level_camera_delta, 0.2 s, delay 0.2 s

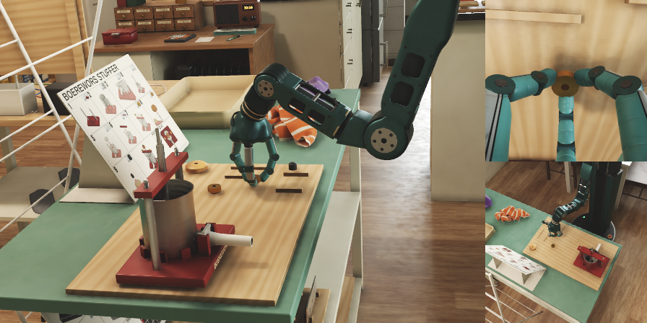R -18 588 1518, 0 100 0, 76 0 -65, 22, tips 0 -20 151, 16 9 151, -16 9 151. Base. Camera 629, -3 34 94, 100 8 0

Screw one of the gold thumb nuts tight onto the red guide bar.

R468438450500495499485t500524486i472483479m529483479 B500500500
